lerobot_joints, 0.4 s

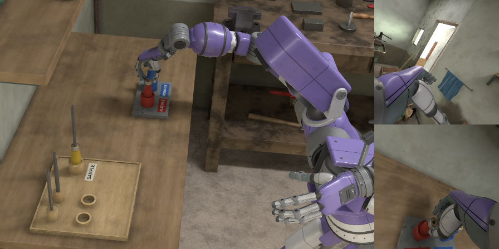R joints 90 73 -55 86 -121 70 -140, 561 -499 136, 0 0 -100, 89 -46 0, 30, tips 15 24 125, 23 69 125, 6 69 125, -10 40 66. L joints 123 147 -36 141 111 -56 94, 249 380 456, 84 -38 -38, -44 -89 -7, 96, tips 15 12 123, 21 -106 124, 4 -106 125, -13 -107 122. Torso joints 422. Base. Camera 523 1239 1291, -5 -79 -61, -100 2 6
{"right_j1.pos": 90.2, "right_j2.pos": 73.2, "right_j3.pos": -54.7, "right_j4.pos": 86.1, "right_j5.pos": -121.1, "right_j6.pos": 69.7, "right_j7.pos": -140.4, "right_grip.pos": 31, "right_thumb_x.pos": 14.5, "right_thumb_y.pos": 24.1, "right_thumb_z.pos": 124.8, "right_index_x.pos": 23.4, "right_index_y.pos": 69.3, "right_index_z.pos": 125.4, "right_middle_x.pos": 5.9, "right_middle_y.pos": 68.8, "right_middle_z.pos": 125.0, "right_ring_x.pos": -9.8, "right_ring_y.pos": 40.4, "right_ring_z.pos": 65.7, "left_j1.pos": 122.7, "left_j2.pos": 146.7, "left_j3.pos": -36.2, "left_j4.pos": 141.2, "left_j5.pos": 111.5, "left_j6.pos": -55.6, "left_j7.pos": 94.4, "left_grip.pos": 100, "left_thumb_x.pos": 15.0, "left_thumb_y.pos": 12.0, "left_thumb_z.pos": 123.1, "left_index_x.pos": 21.1, "left_index_y.pos": -105.6, "left_index_z.pos": 124.2, "left_middle_x.pos": 4.0, "left_middle_y.pos": -106.2, "left_middle_z.pos": 125.3, "left_ring_x.pos": -12.6, "left_ring_y.pos": -106.9, "left_ring_z.pos": 121.5, "t1.pos": 421.9, "forward.pos": 0.0, "left.pos": 0.0, "turn_left.pos": 0.0}

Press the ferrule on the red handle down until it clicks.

{"right_j1.pos": 90.3, "right_j2.pos": 73.2, "right_j3.pos": -54.6, "right_j4.pos": 86.1, "right_j5.pos": -121.1, "right_j6.pos": 69.8, "right_j7.pos": -140.5, "right_grip.pos": 19, "right_thumb_x.pos": 14.6, "right_thumb_y.pos": 31.1, "right_thumb_z.pos": 123.8, "right_index_x.pos": 23.4, "right_index_y.pos": 64.3, "right_index_z.pos": 125.4, "right_middle_x.pos": 5.9, "right_middle_y.pos": 64.8, "right_middle_z.pos": 125.0, "right_ring_x.pos": -9.9, "right_ring_y.pos": 40.3, "right_ring_z.pos": 65.4, "left_j1.pos": 122.7, "left_j2.pos": 146.7, "left_j3.pos": -36.2, "left_j4.pos": 141.2, "left_j5.pos": 111.5, "left_j6.pos": -55.6, "left_j7.pos": 94.4, "left_grip.pos": 100, "left_thumb_x.pos": 15.0, "left_thumb_y.pos": 12.0, "left_thumb_z.pos": 123.1, "left_index_x.pos": 21.1, "left_index_y.pos": -105.6, "left_index_z.pos": 124.2, "left_middle_x.pos": 4.0, "left_middle_y.pos": -106.2, "left_middle_z.pos": 125.3, "left_ring_x.pos": -12.6, "left_ring_y.pos": -106.9, "left_ring_z.pos": 121.5, "t1.pos": 421.8, "forward.pos": 0.1, "left.pos": -0.1, "turn_left.pos": 0.0}
